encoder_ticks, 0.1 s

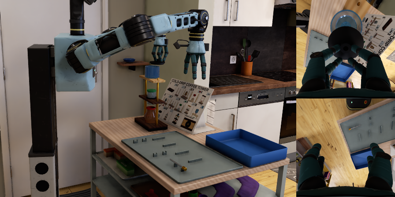R joints 122 40 -109 80 113 -97 -53, 524 -231 1282, 0 0 -100, 0 100 0, 112, tips 19 -66 131, 19 66 131, -19 66 131, -19 -66 131. L joints 100 59 -80 62 -94 109 48, 525 472 1252, 0 0 -100, 71 71 0, 22, tips 19 19 131, 19 -19 131, -19 -16 131, -19 13 130. Torso joints 854. Base. Camera 98 -1595 1509, 17 96 -23, 99 -17 3
3441,2508,807,2963,3337,945,1448,112,19,-66,131,19,66,131,-19,66,131,-19,-66,131,3189,2716,1139,2749,974,3289,2591,22,19,19,131,19,-19,131,-19,-16,131,-19,13,130,854,0,0,2048

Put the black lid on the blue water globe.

3442,2508,808,2964,3337,945,1449,112,19,-66,131,19,66,131,-19,66,131,-19,-66,131,3184,2753,1148,2782,985,3276,2591,6,19,14,129,19,-10,128,-19,-11,129,-19,8,128,854,0,0,2048
